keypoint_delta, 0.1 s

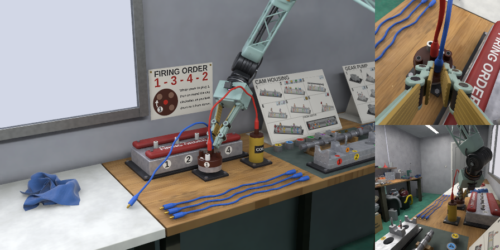R 84 542 1549, -39 73 -55, -81 1 58, 14. Camera 653, -1 29 96, 100 3 0

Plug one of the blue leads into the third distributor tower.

R498515497492506512514505497
